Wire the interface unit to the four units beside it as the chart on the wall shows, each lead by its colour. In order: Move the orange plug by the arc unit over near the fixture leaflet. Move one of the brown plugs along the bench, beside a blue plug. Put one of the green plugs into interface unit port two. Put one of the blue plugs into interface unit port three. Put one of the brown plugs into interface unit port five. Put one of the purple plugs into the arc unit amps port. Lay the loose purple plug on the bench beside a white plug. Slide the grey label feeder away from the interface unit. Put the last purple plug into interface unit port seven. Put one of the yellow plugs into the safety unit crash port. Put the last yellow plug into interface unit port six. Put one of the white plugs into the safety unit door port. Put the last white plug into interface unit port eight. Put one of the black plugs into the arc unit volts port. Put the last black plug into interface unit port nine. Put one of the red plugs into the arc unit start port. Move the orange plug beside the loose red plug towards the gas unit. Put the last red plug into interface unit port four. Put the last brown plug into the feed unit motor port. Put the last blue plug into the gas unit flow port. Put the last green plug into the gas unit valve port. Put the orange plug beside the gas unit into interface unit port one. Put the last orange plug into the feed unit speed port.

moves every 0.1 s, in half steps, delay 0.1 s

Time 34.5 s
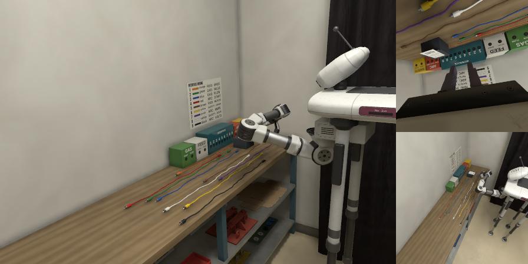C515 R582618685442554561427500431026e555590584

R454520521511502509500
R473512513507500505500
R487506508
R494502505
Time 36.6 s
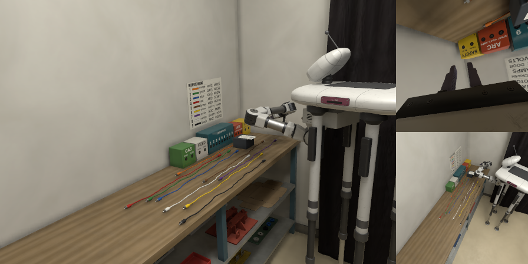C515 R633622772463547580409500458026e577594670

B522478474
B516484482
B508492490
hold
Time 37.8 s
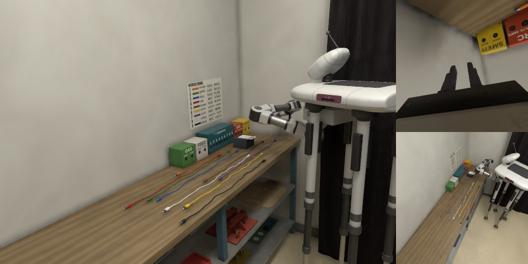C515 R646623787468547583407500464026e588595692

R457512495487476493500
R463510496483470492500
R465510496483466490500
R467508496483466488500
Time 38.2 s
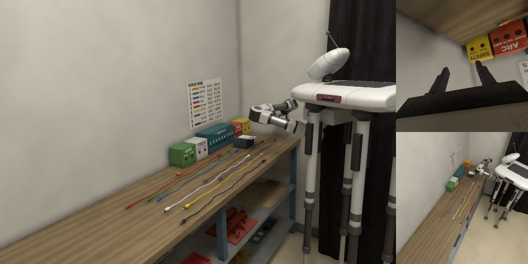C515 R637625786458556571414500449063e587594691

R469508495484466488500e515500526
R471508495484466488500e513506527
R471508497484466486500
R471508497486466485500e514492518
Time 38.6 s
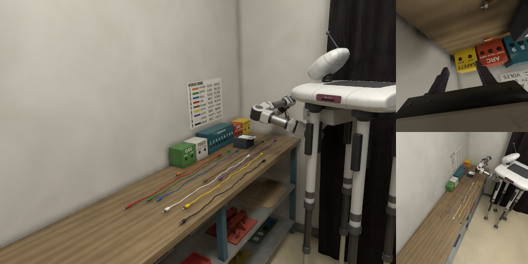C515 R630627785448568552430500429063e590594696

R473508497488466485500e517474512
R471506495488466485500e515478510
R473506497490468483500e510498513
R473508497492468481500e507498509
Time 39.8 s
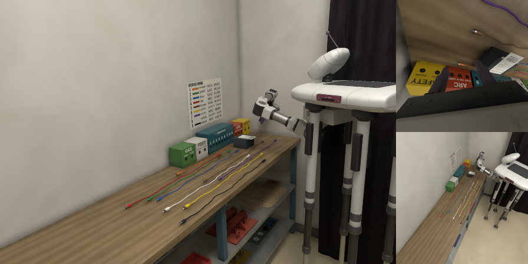C515 R613632783463593501497500400063e596588701

R471508497502466480500
R475506497504466479500
R475508497504468481500e491504489
R473508497504468481500e492492483
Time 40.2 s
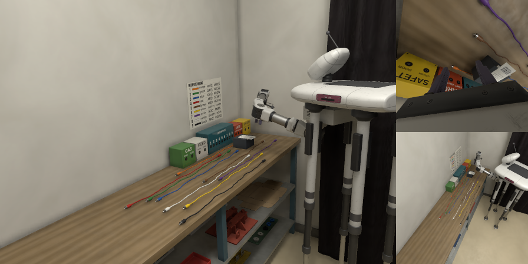C515 R607633783478597495522500402063e594592701

R471506497506466481500e488500479
R474506499508466481500e484510480
R473508497510466483500
R473508497510466483500
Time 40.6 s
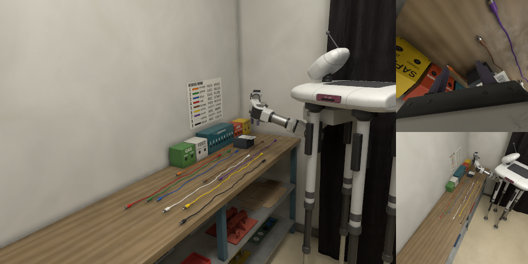C515 R601635782493600496545500411063e591592697

R473508497510466483500
R472508499512468484500
R471508497514468484500
R473510495515466486500
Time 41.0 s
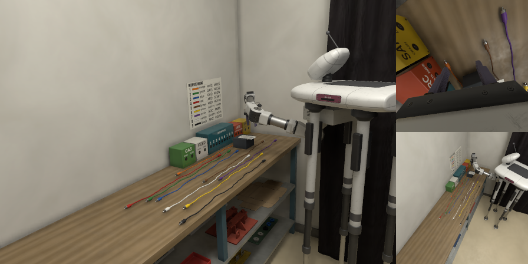C515 R596637782505600504566500425063e587596692

R473512497515466486500
R471514497515466488500
R471514497517466488500
R471516497517466490500
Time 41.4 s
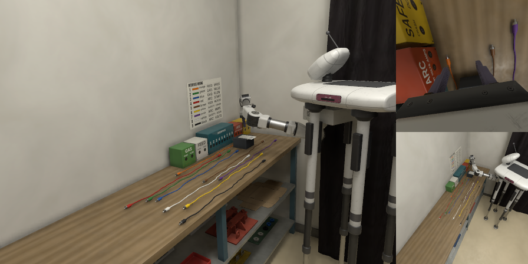C515 R590639781512598517583500444063e582600683

R473520497517468490500
R475526497519468492500
R480528498519468494500
R486528500515472494500
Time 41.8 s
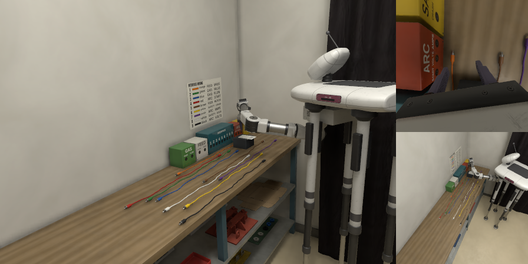C515 R584644781512593533594500466063e578606673

R494528499512478497500
R498526500
R500520500
R500512500500500500500
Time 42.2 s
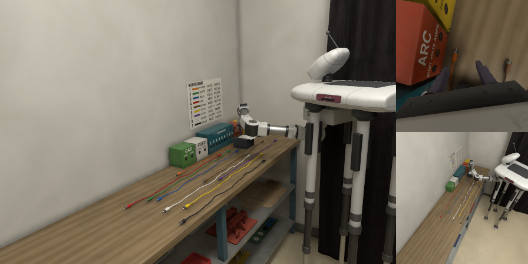C515 R583650781509591541597500478063e576610667

hold
hold
hold
R500500500500500500534
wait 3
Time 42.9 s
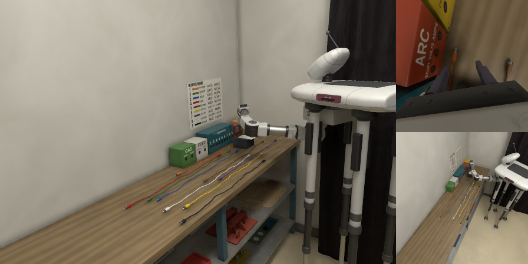C515 R583651780509591541598500478063e576611666

hold
hold
hold
hold
R502506504500504500500
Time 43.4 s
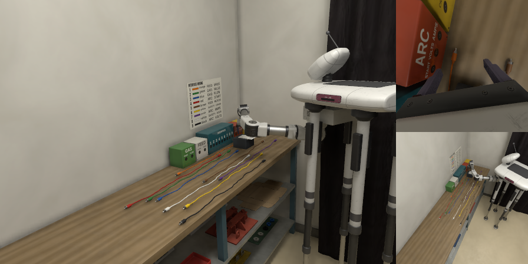C515 R583651780509591541598500478097e576611666

R507516511500510500500
R512526519500516500500
R515534524500520500500
R515540522500520500500
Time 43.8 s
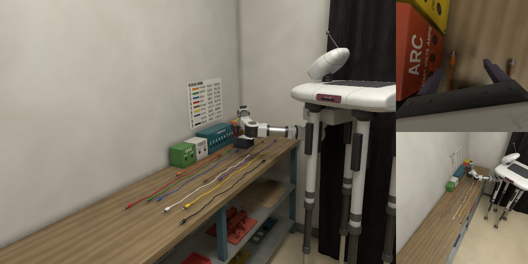C515 R585655783513591540595500469097e576613669

R512542517500514500500
R507538509500508500500
R502530504
R500520500
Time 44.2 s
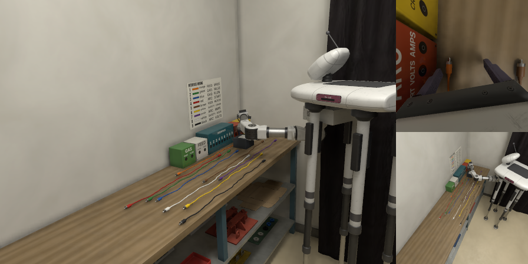C515 R587663786517591539592500461097e577618673

R500510500
hold
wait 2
R500500500
R500504500
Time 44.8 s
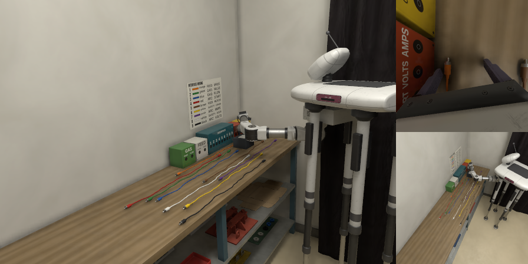C515 R587665786517591539592500461097e577620673

R500506500
R500508500
R500508500
R500500500
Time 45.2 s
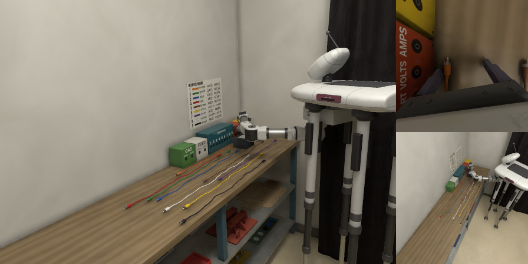C515 R587666786516591539592500461097e577620673

hold
hold
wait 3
R500500498500500500460
R500500498500500500460
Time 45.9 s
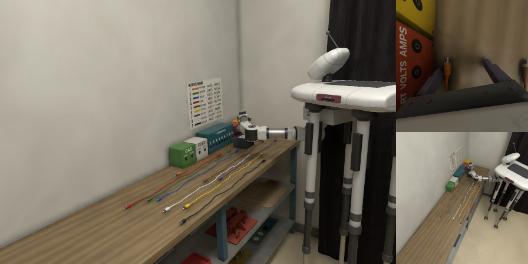C515 R587666786517591539592500461097e577620673

R500500500500500500460
hold
R500500500500500500460
R500500500500500500460
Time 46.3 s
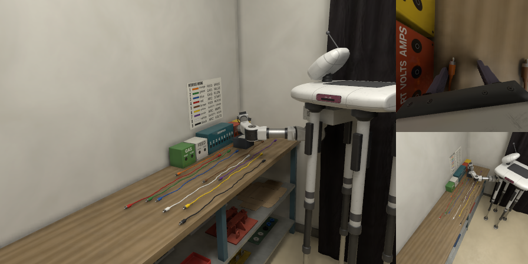C515 R587666786516591539592500461061e577620673

R500500500500500500460
R500500500500500500460
hold
hold
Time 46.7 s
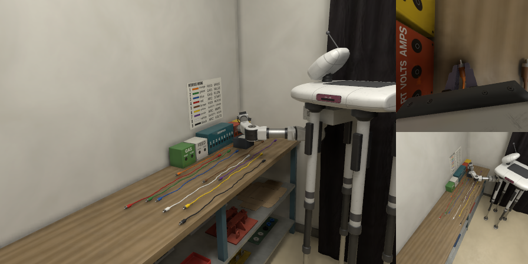C515 R587666786516591539592500461014e577620673

hold
hold
R504474498
R505446493500496500500
R505420487500488500500
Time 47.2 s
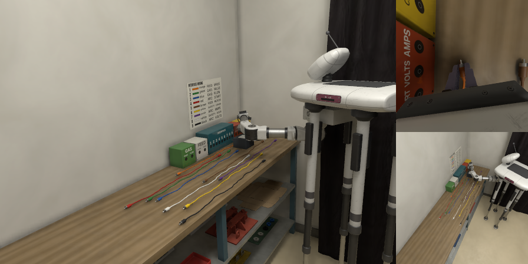C515 R587662786516591539592500461014e577619673

R499408478500478500500
R479412456500472500500
R455430439500468500500
R435458425500464500500
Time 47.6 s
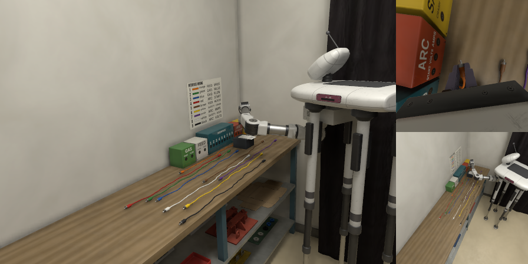C515 R585644779509590542597501477014e576609667

R426482420498464500500
R420494415498462500500
R417498413498462500500
R418500415498460500500
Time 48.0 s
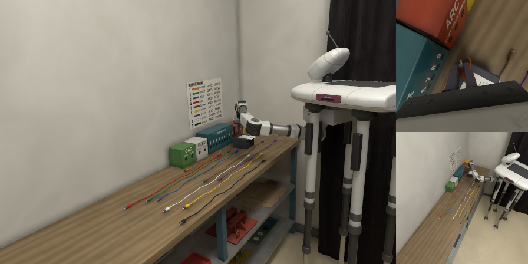C515 R569640763498590543600500504014e575605650

R418502417498460500500
R420502417498462500500
R420500419498462500500
R420500419498462500500
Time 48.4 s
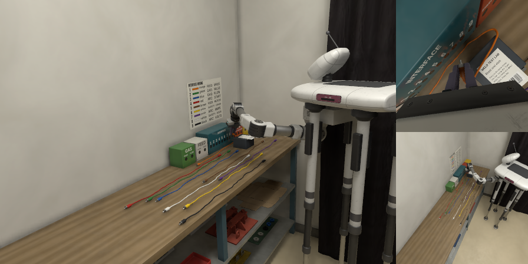C515 R552640745486590540595500533014e577603635

R420500419500462500500
R420502417500462500500
R420500417500462500500
R424500414498464500500e514502460
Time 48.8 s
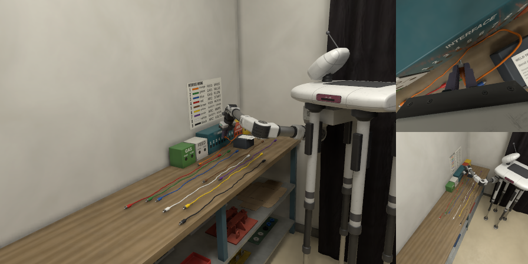C515 R535641728475590535582500558014e580602624

R436504413498466500500
R467526427500468500500
R496548450500472502500
R498558484498484502500
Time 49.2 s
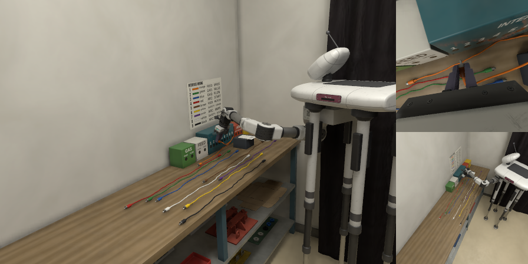C515 R525646710467590527563500578014e584603613

R485556508
R480538516
R483516512
R491502507502500500500
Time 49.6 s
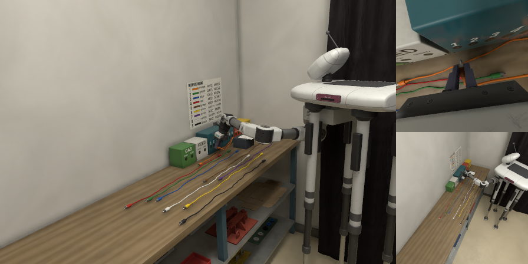C515 R522654712466591526561501579014e582607615

hold
R498500502
hold
hold
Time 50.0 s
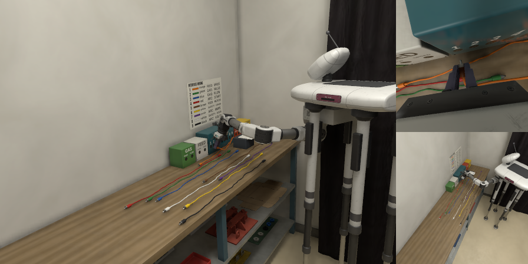C515 R521654713466590526561500579014e582607616

hold
hold
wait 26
R506478495
R511454489
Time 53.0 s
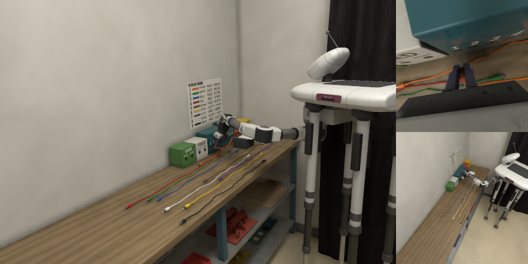C515 R521653713466590526561500579014e582607617

R513432486500492500500
R511422487500482500500
R505422491500474500500
R499426494500470500500
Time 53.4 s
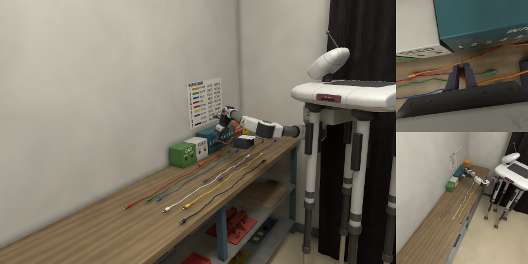C515 R523639710464590523554500584014e584600615

R494430497498466500500
R490434497498464498500
R488436497500464500500
R486438500500466500500e496476539
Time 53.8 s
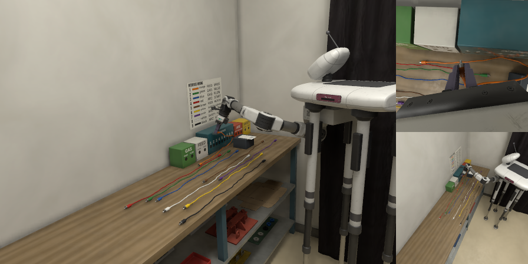C515 R521624709460591513531500595014e585589620

R484438500500466500500e491488543
R482440500500466500500e495480547
R484434500498466500500e502466550
R484432500498466500500
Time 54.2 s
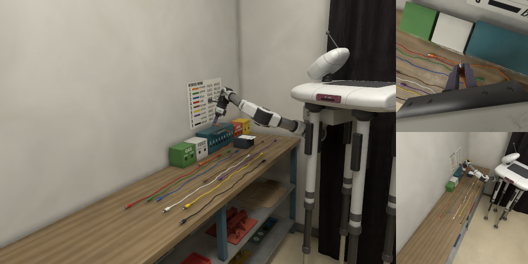C515 R518611709458591503506500600014e584584629

R486442502500472500500
R488456501500480500500e502486538
R494476499e498498520
R498492500
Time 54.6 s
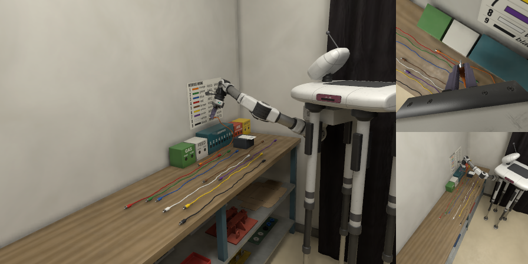C515 R515599709458591495488500599014e584578640

hold
hold
hold
R498502500500498500500e492514503
Re485530508
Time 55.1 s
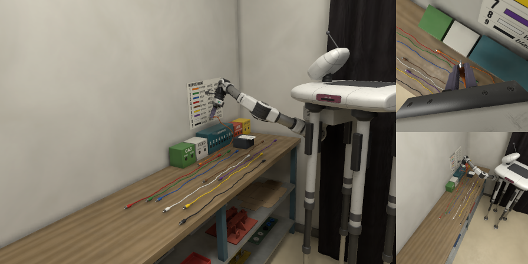C515 R515599709458591495488500599014e584578640

Re487532506
hold
hold
hold
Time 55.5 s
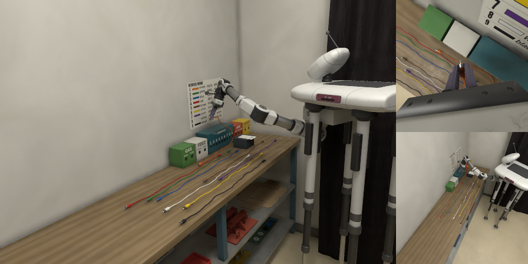C515 R515599709458591495487500599014e582583641

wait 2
B500502501
B499505502
R500500498 B499508503
B498510504
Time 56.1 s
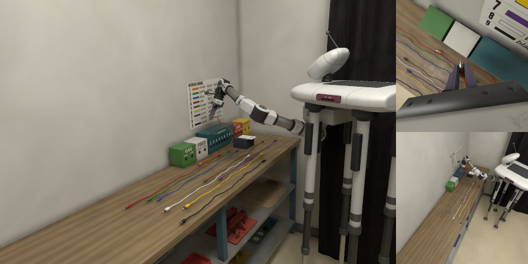C515 R514599708458591494487500599014e581583641

B498513505
B497516505
B497518506
B497520508
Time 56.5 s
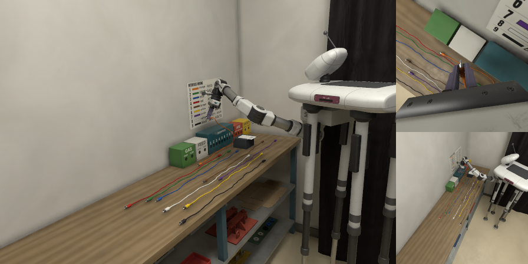C515 R508599703458591494486500599014e576583636

B496523509
B496525509
B495527510
B495529511
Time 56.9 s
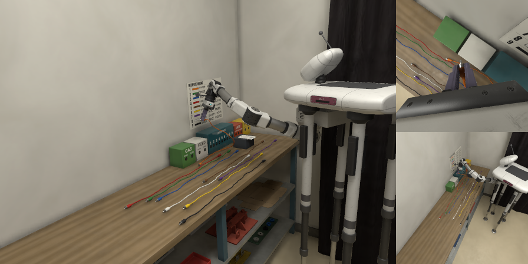C515 R498599692458591493483500599014e567583627

B494532512
B494534512
B494536513
B494537514
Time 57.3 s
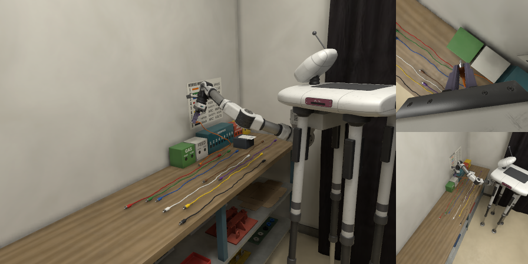C515 R484599677459591491480500598014e556583615

B493538514
B493540515
B493542515
B493543516
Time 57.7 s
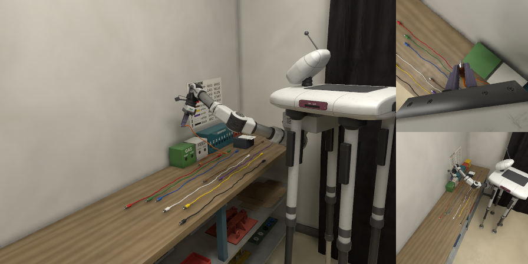C515 R468599658459591489476500597014e542583599

B492543516
B492544517
B492545517
B492546517
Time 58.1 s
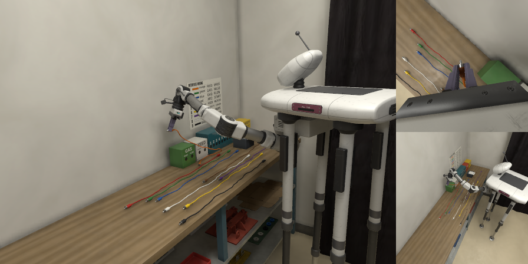C515 R448599633460591487470500596014e523583575

B492547517
B492547517
B492547517
B491547517
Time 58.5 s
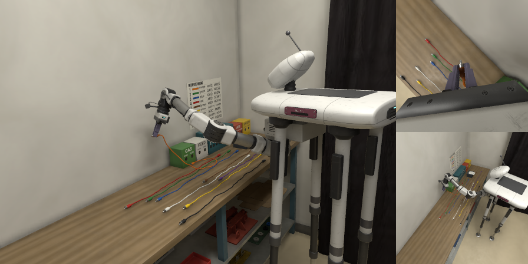C515 R432599611460591486466500594014e512583560

B491546518
B492546518
B492546517
B492545516
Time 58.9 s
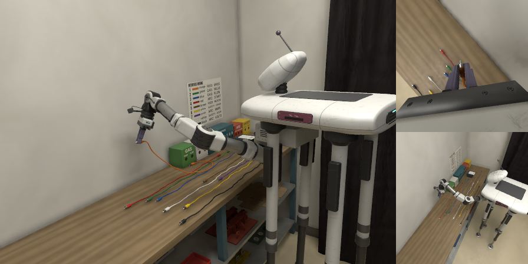C515 R416599585461591483461500592014e498583538

B492544516
B493543516
B493542516
B493541515
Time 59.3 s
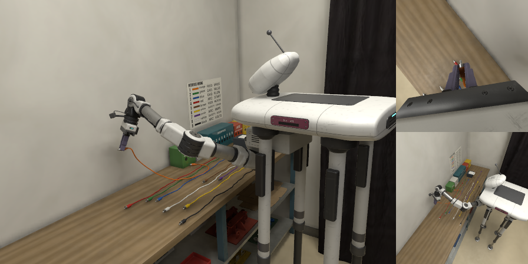C515 R402599561462591482457500590014e486583517

B493540515
B493538514
B493537514
B494535513
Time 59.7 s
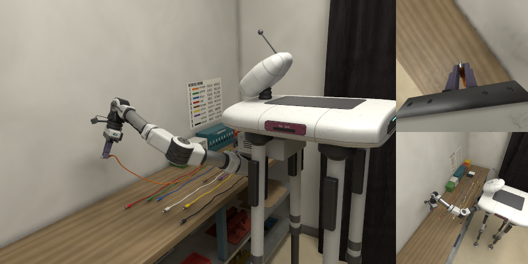C515 R390599537463591480453500588014e476583497

B495533512
B495531511
B495529511
B495526510
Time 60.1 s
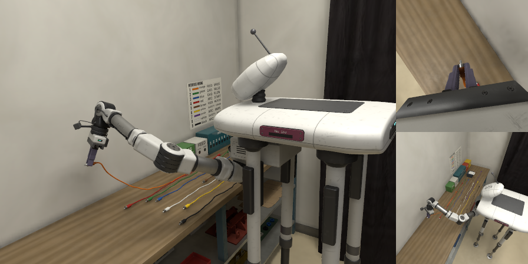C515 R380599518464591479450500586014e469583481

B496524509
B496522508
B497520507
B497517506
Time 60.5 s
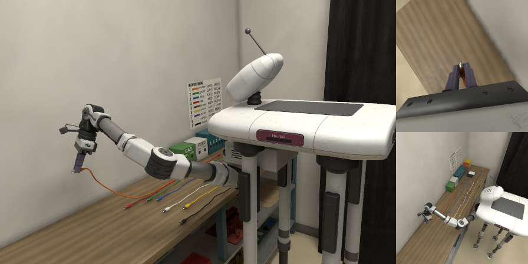C515 R374599502464591478447500585014e463583468

B498514505
B498512505
B499509504
B499507502
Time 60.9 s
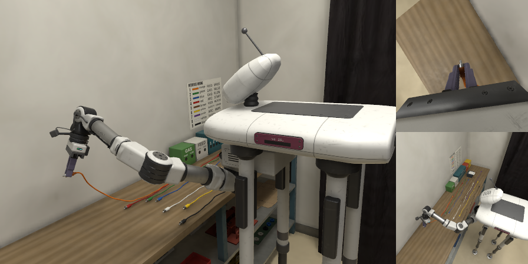C515 R371599493465591477446500584014e460583461

B499504501
hold
hold
hold
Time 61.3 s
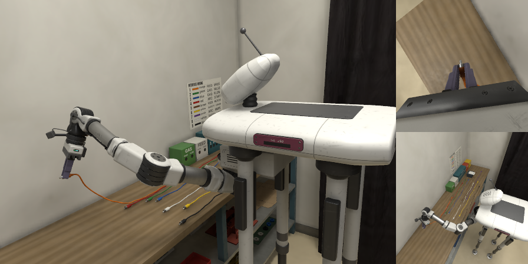C515 R370599490465591477446500584014e459583458

hold
hold
hold
hold
